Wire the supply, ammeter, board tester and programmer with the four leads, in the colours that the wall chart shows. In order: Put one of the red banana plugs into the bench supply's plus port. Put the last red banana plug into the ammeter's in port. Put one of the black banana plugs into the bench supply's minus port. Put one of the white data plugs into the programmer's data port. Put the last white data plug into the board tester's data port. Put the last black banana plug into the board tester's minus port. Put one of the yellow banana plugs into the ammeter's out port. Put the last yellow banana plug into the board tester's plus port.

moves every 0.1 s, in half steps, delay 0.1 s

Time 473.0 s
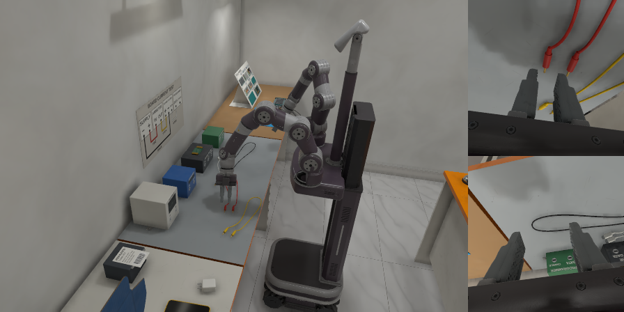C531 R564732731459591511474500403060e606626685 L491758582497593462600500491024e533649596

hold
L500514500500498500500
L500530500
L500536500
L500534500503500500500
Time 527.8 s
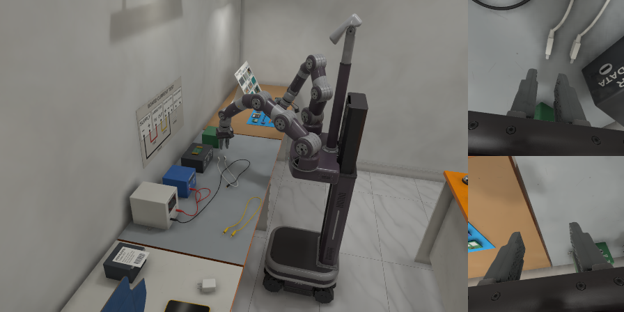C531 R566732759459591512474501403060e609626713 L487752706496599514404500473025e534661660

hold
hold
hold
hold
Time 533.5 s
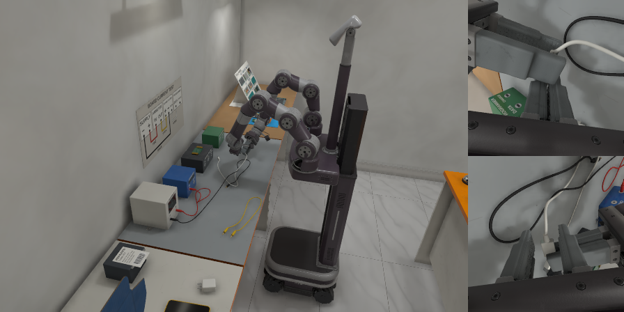C531 R515754690451569447471429435034e567649715 L509751695516569570465571439007e532652639

hold
R501498498502500501466
hold
hold
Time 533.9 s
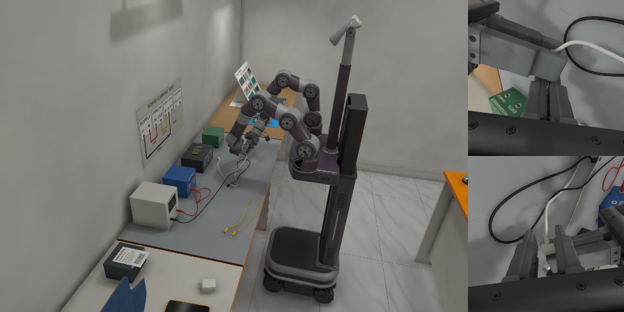C531 R515753690450569447472430435015e568649715 L509751695516569570465571439007e532652639

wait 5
L501496498500500500515
hold
hold
hold
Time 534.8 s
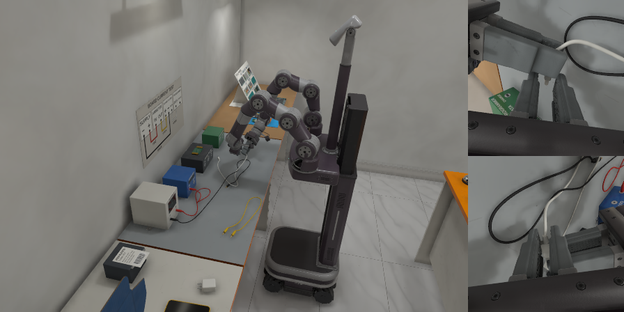C531 R515754690450569448471430435015e568649715 L509751695516569570465571438022e532652639

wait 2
L497490493
L489476480
L483464461499498502503
L482456439495496504500
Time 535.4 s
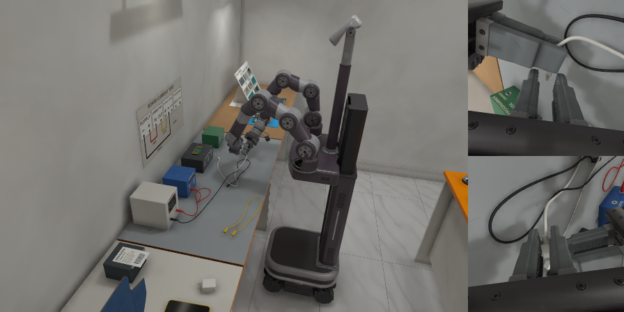C531 R515754690450569447471430435015e567649715 L507746690516570570465570438025e533649636

L490462420490494508504
L506476407485490514500
R497498505504498498500 L516486399481488516504
R489498516512496494500 L522490398480488515500
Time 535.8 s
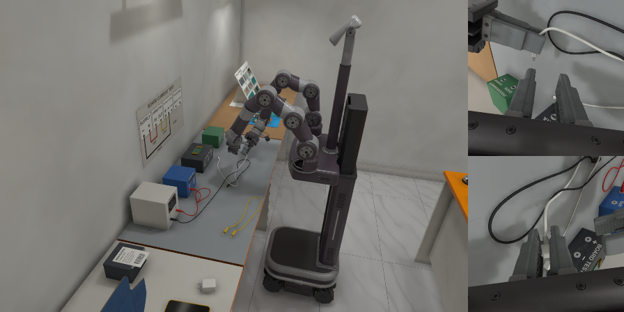C531 R515753690451570448471431434015e567649715 L507740671504577564464560429033e541639625

R478498528524494487500 L520490397480490515505
R465498539536490484500 L520490397478490514500
R460496547543488481500 L519490399478488514504
R456494552543490481500 L519490399478488514500
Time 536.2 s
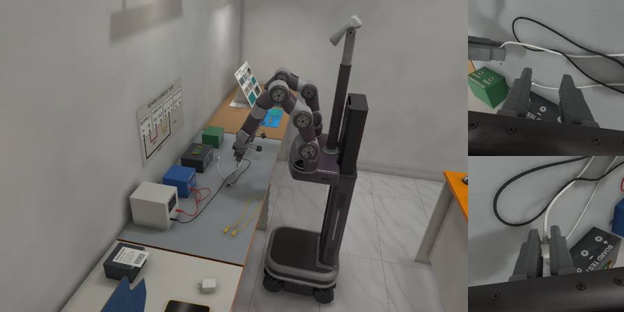C531 R509754697462584460470448420015e563644714 L510739651491584553464547419042e553631616

R455494554543490484500 L521490400478490514505
R456496550542490485500 L519490406479492512500
R458496546539492486500 L519490406479492512504
R458500546536492486500 L520490402479490512500
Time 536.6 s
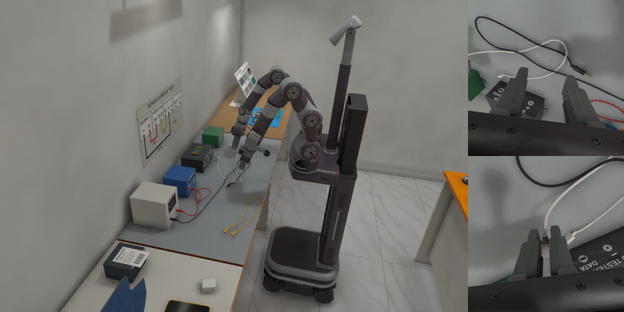C531 R498753710478597489472483405015e555644711 L514736627476589538467529410051e565627611

R459504542531494490500 L522490398478490514505
R465508529521498495500 L523488397476490513500
R477510516511500498500 L522488398478490511503
R493506507 L520490412479492510500
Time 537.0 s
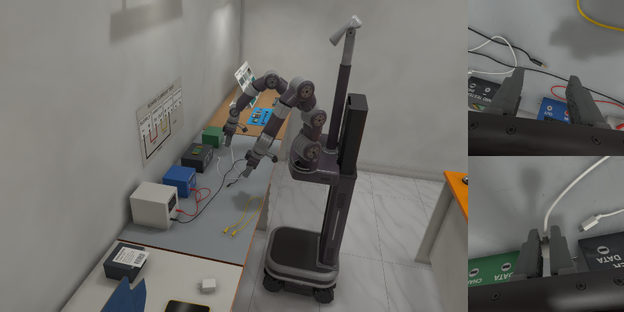C531 R490754716483599504474499403015e550650710 L518734607466591524471514405059e575625609

L517492427482494509500
L514494444487496505500
L511496464491496503500
L505498482
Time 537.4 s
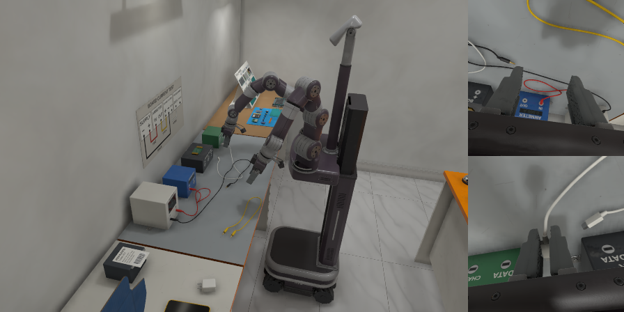C531 R489754717483598505474500403015e549651710 L521732593460591513474502403059e579625608

hold
hold
hold
hold
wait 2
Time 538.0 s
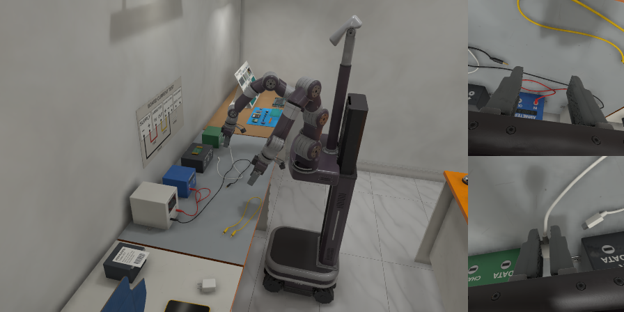C531 R489755717483598505474500403015e549651710 L521732591459591511475500403059e579625608

R502498501
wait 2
R503504519
R506512541
R508518559
R509522575
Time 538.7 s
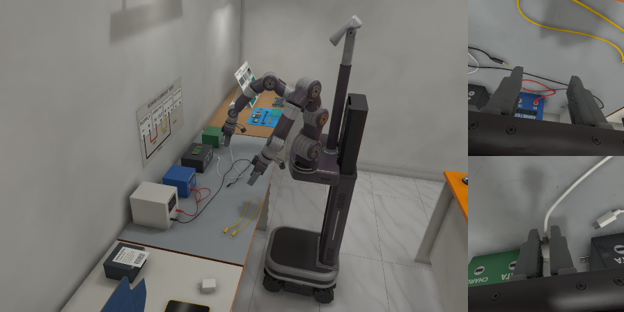C531 R490757724484599505474500403015e549652715 L521732591459591511475500403059e579625608

R507520573
R504516561
R494510540
R487504522
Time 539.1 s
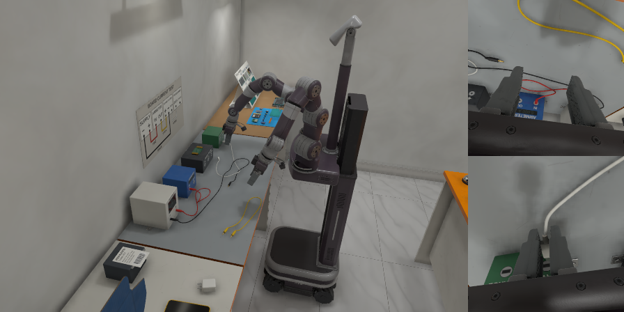C531 R490762738484599505474500403015e548656722 L521732591459591511475500403059e579625608

R485500511
R489498505 L502498501
R492498501
R492498501
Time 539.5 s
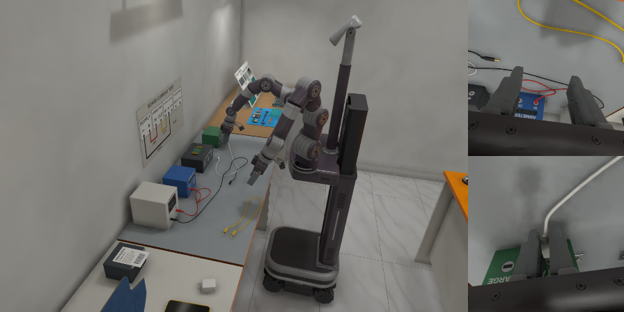C531 R488762739484599505474500403015e546658723 L521732591459591511475500403059e579625608

R488498504
R487498505
R489498505500500503500
hold
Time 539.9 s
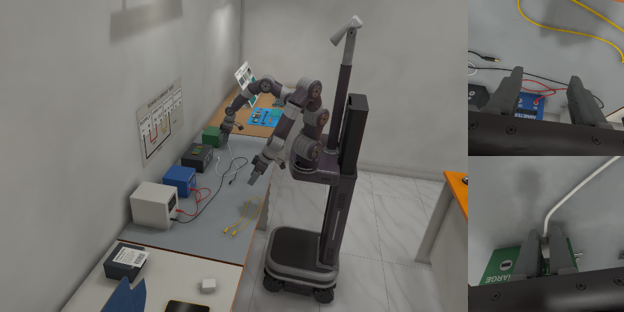C531 R487762739484599504475500403015e546659723 L521732591459591511475500403059e579625608

hold
R487498505
R483498507
R480498508
R477498508
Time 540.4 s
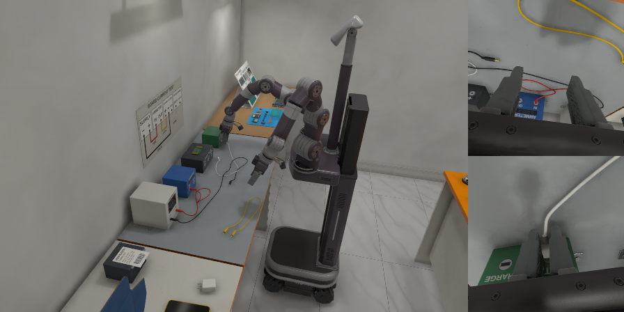C531 R487761739485599504475500403015e545660723 L522732591459591511475500403059e579625608

R477500508
hold
hold
R492498504
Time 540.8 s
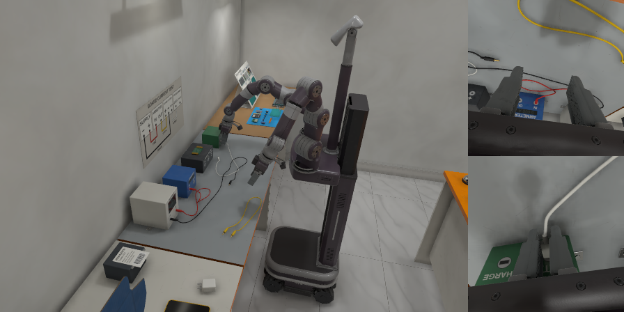C531 R486761740485599504475500403015e545660723 L521732591459591511475500403059e579625608

R499498502
R503498502
R504498501
hold
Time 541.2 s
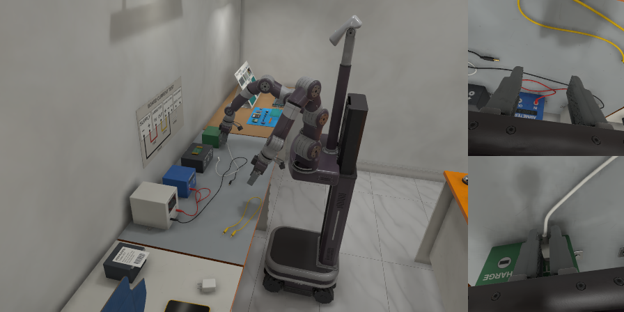C531 R486762740483598505475500403015e546659723 L521732591459591511475500403059e579625608

R504498501
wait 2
R504496501500500500516 L495502521498506499497
L484506547498512499494
R504494501e500502500 L475510571500518497500e472498505
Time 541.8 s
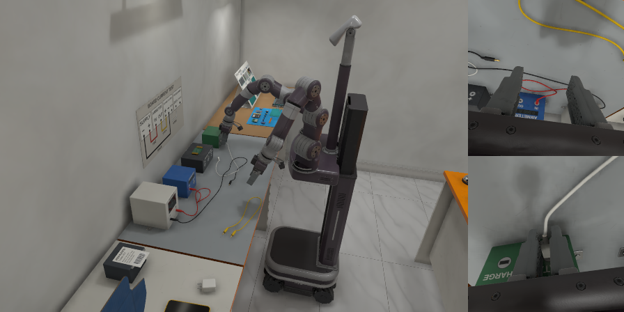C531 R486761740483598505475500403031e546659723 L519733595460591512472500404053e578625609

R506492499e504498498 L467514589499524494496
R511478498e511482495 L463516599499526494500
R525462493497500500500e522464496 L465516600500526497497
R550448484485504504500e543442505 L464514601500526497500e476506513
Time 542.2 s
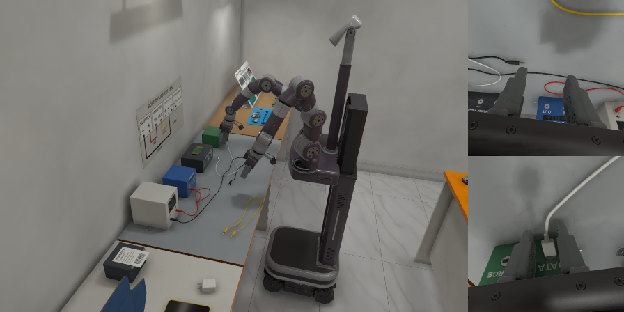C531 R488758739483598505475500403031e549654723 L512737614467593516456500410046e567625612

R574446474470506511500e530464506 L464514601498526496496e446514533
R588456469458508515500e569438524 L466512601498528496500e460504519
R593466465450512519503 L462514600500528497496
R594470463449512521500 L462514600498526496500
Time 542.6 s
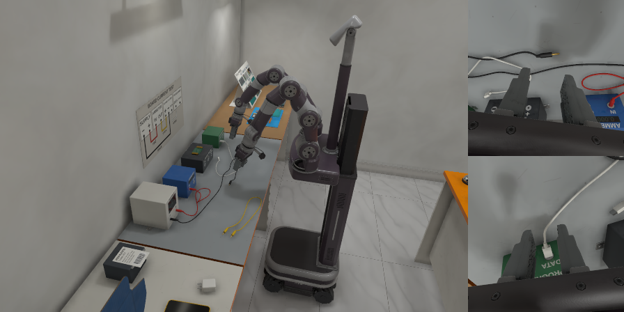C531 R504748733474595482470474408031e564640727 L504740636473594520438500421038e557630620

R590470465451512522500 L462514600498526496496
R579472470454512521500 L462514600498526496500
R567476474460510519500 L463514599497526498496
R550482481471508514500 L463516599498526499500
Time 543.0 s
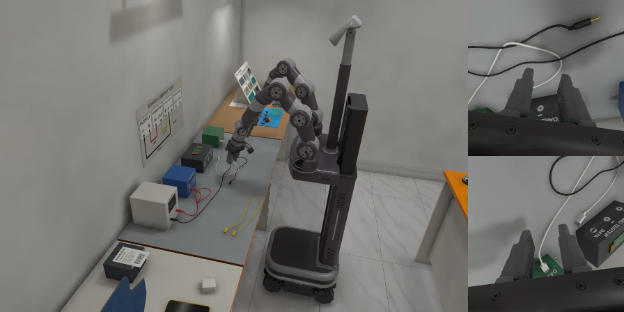C531 R522742725456578455470440426034e576637733 L496744658481596522424500435030e546636632

R534486487482506509500 L461516597498526499496
R518492491489502505500 L461516597497526498500
L461516597497526498496
L463516596498526499500
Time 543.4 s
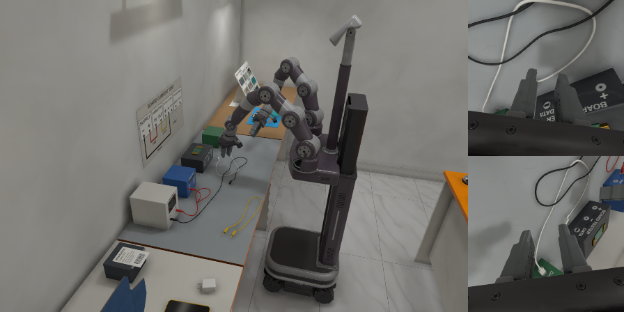C531 R528740723449569448471429435034e578637736 L487748680488597521413500451022e537647644

L464516594498526499500
L467518582498524499500
L474522565497518500500
L484526540499512502500
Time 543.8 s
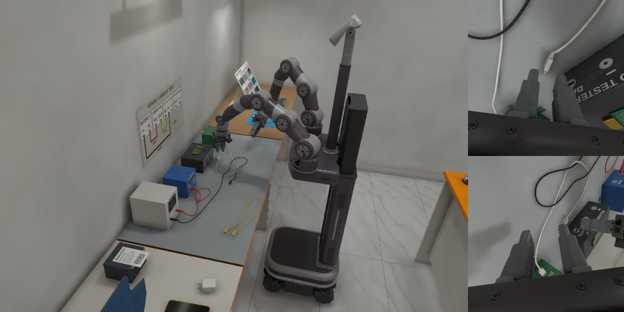C531 R528740723450569447471429435034e578637736 L480752699494598520405501468022e531662655

L492526521502506501497
L497514508
hold
L501498498
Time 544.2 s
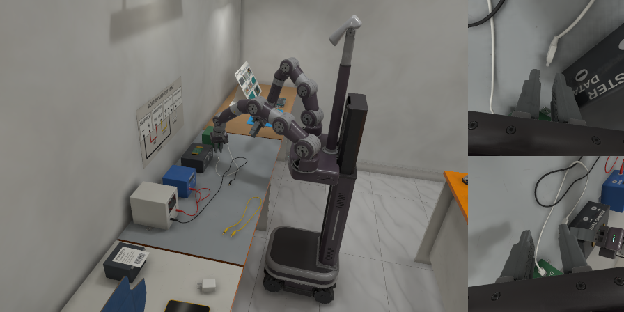C531 R528740723450569447471429435034e578637736 L478757704494598520404500472019e529666657

hold
hold
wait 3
R503498495 L501498496
hold
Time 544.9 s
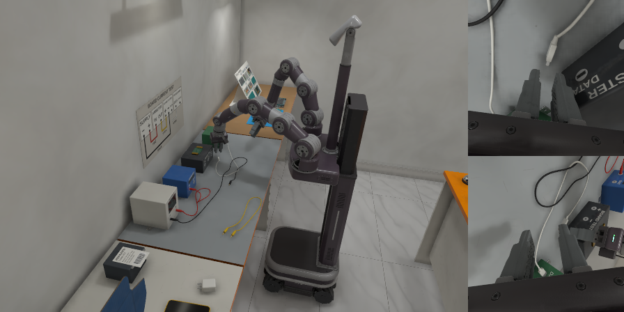C531 R529740723450569447471429435034e578637736 L478757704494598520404500472019e529666657

L501498496
hold
hold
L502508497500506500500
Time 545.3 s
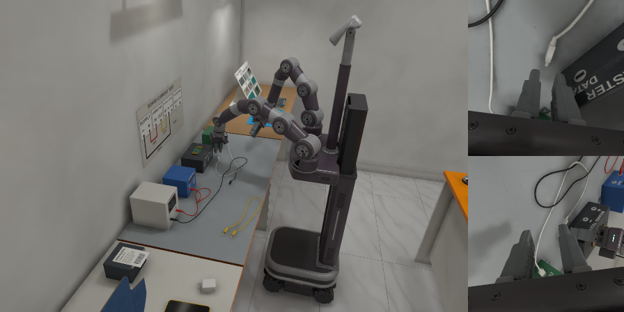C531 R529740723450569447471429435034e578637735 L478757703494598520404500473019e529666657

L504522498500512500500
L501532498500512500500
L501538498500510500500
L502530497
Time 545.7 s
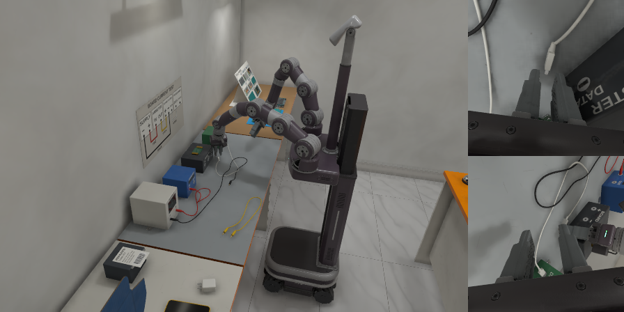C531 R529740723450569447471429435034e578637735 L478764703496598520402500480019e527671658

L502520497
hold
L501502498
hold
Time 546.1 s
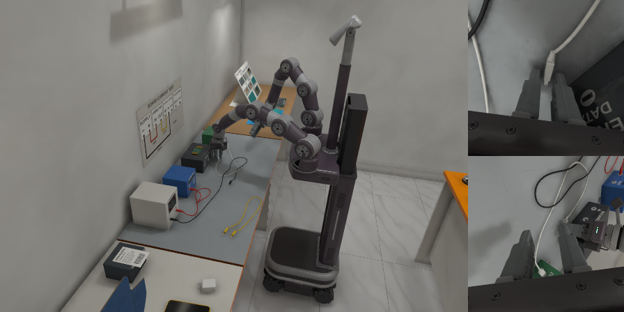C531 R529740723450569447471429435034e578637735 L478767703496598520402500481019e527672658

hold
L501498498500500500481
hold
hold
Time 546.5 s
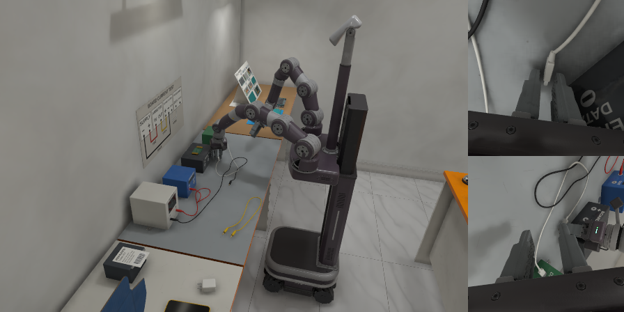C531 R529740723450569447471429435034e578637735 L478767703496598520402500481007e527673658

hold
L502494497
L502474497
L504454498501498498500
L518438495504488491500
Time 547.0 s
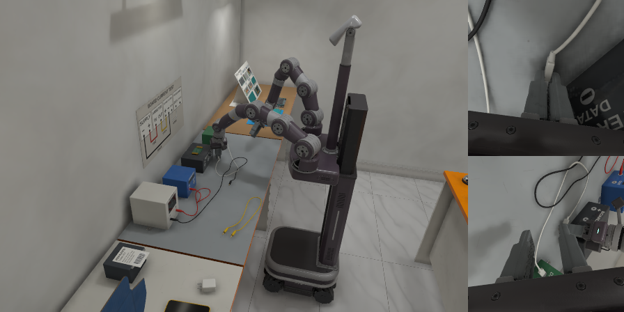C531 R529740723450569447471429435034e578637735 L478763703496598520402500480007e528669657

L535434488507478480500
L545452485512468472500
L552476485517462468500
L554490486520460468500
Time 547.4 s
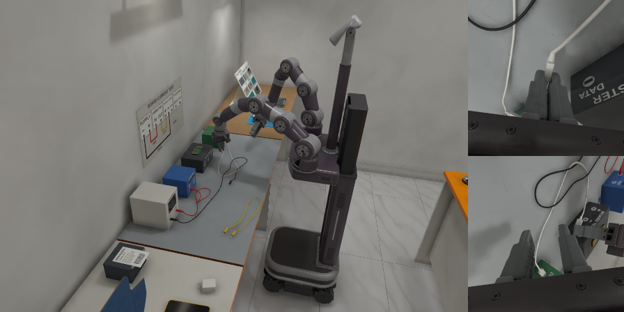C531 R529740723450569447472429435034e578637735 L486752701507596528409517462007e530659652

R499500494 L552496485522460469500
R496504475 L552498485523462470500
R490508452 L551496487524462473500
R484512425 L551496487527460475500
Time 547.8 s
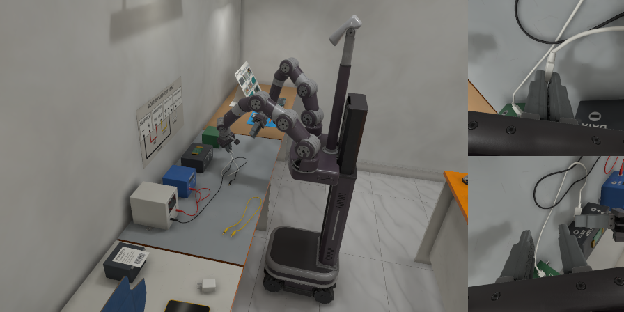C531 R527741719450569447472429435034e576637733 L497751698516587546431544443007e532654645

R481516409 L546496486528460478500
R482516410 L538496487525466481500
R484514421 L531496490522472486500
R488512443 L526496494517480490500
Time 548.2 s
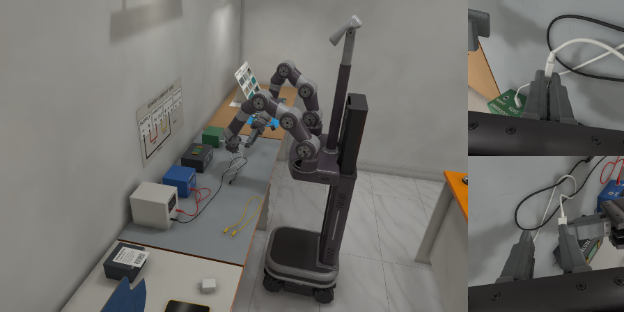C531 R522745699450569448471430435034e570639722 L507751695512572568458566437007e533652640

R493506461 L518496495512486494500
R498502479 L509498497507492497500
hold
hold
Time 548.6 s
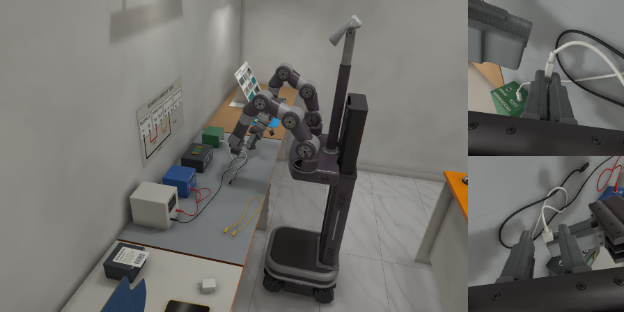C531 R521747693450569447471430435034e568641719 L509751694509568573465571439007e534652638

hold
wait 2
R500498500
hold
hold
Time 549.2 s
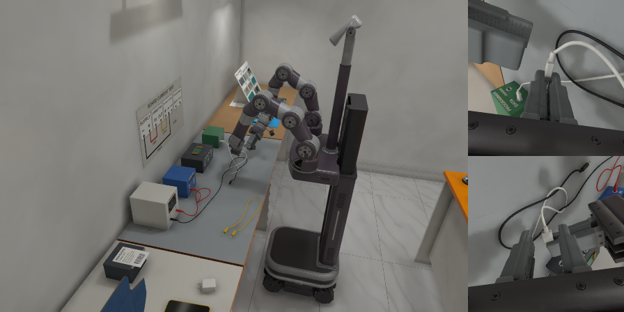C531 R521746694450569447472429435034e568641719 L509751694509568573465571439007e534652638

hold
R491508496
R480518491502500501500
R476522486
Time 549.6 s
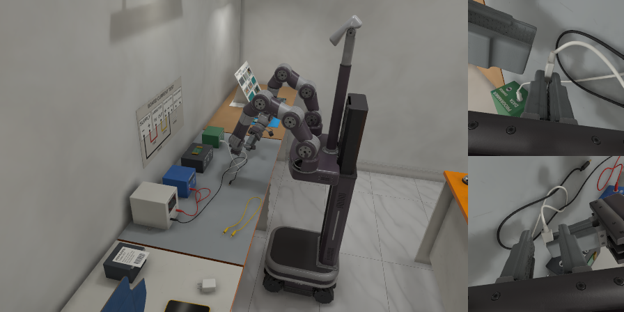C531 R518749692450569448472430435034e566643718 L509751695509568573465571439007e534652638

R477522484
R484520484
R489514488500500503500
R496508492
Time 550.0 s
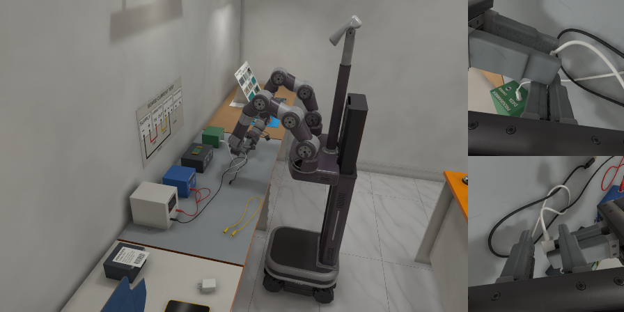C531 R515753690449568447473429435034e561647717 L508751694509568573464570439007e533652638

hold
R498504496501500498500
hold
hold
R498502496501500498466
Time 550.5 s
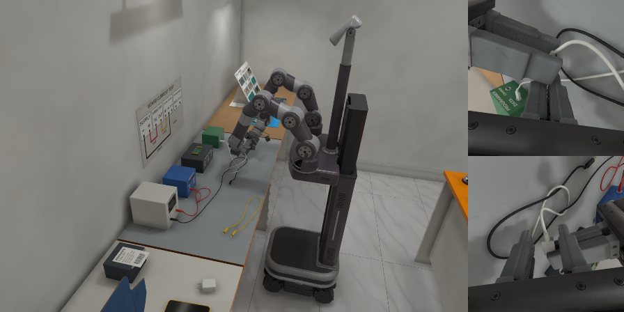C531 R515753690449568447473429435034e561647717 L508751694509568573464570439007e533652638

hold
hold
hold
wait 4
L505494503501500498515
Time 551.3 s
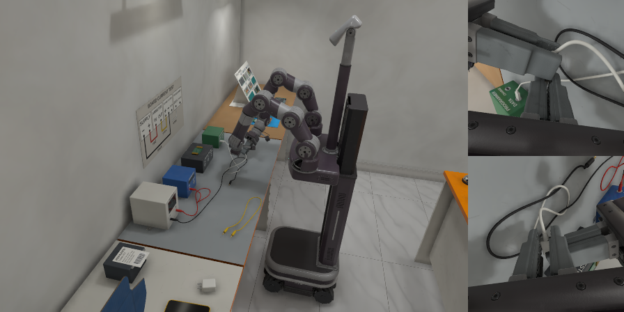C531 R514753690449568447473429435015e561647717 L509751694509568572464570438007e534652638

hold
hold
R501500498
hold
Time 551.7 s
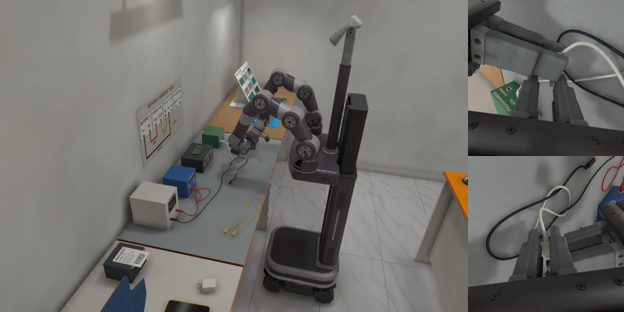C531 R514754689449568447473430435015e561647716 L509751695509568573465571439022e534652638

hold
L501494496
L494482484
L486468471
L479460449494494501500
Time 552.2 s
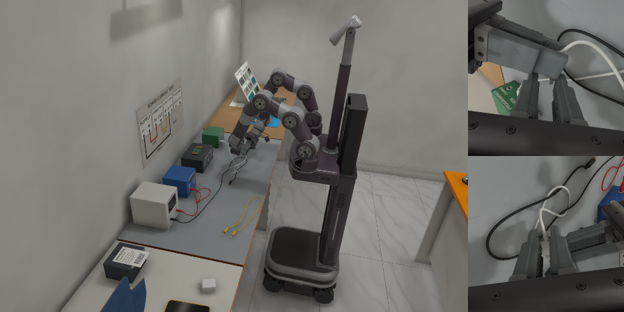C531 R514754689449568447473429435015e561647716 L508748692509568573465571439022e534649635

L477462425487488498500
L479474407478480497500
R500498500503500500500 L484490396472472495503
R492498504511498495500 L485498392469468493500
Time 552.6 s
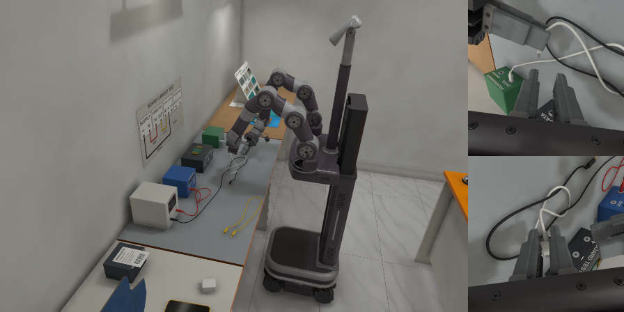C531 R514754689449569448473430434015e561647716 L503742675502576565474563427022e540640626

R480498511518494491500 L486500390467466492500
R469500517527492485500 L486498390469462493500
R461502521535490481500 L488498392469460495500
R460498523539490483500 L490498403472464498500
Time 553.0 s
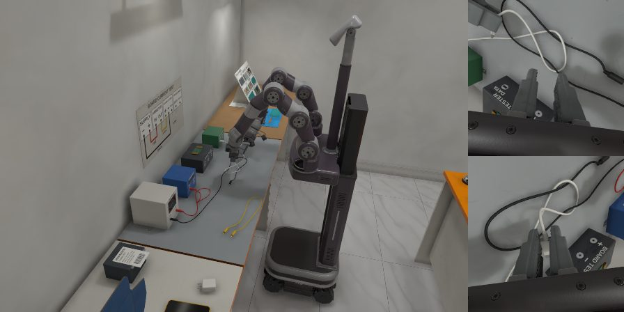C531 R507754693461583460470448420015e560644712 L499741648490590542503543410025e546635619

R464496521534492487500 L491496418477468498503
R466496520531494487500 L492496424478468500500
R466498520531494487500 L493498427478468500500
R466498520530494489500 L493498427477470501500
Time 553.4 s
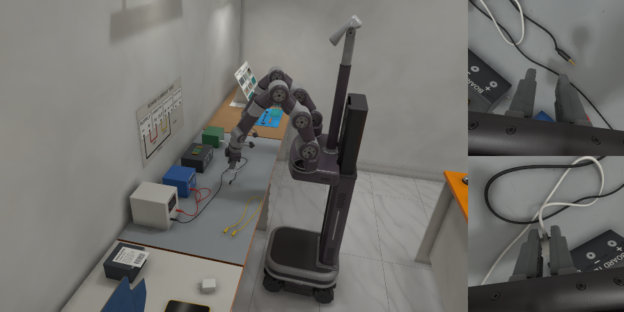C531 R499754698473594480471472408015e556643708 L496741631482595524525528408028e549632616

R466500520530494489500 L492496424477468501500
R461502524532494488500 L493494412474464502500
R457506526530496489500 L493494405470460501503
R465510519519498494500 L491494411472464502500
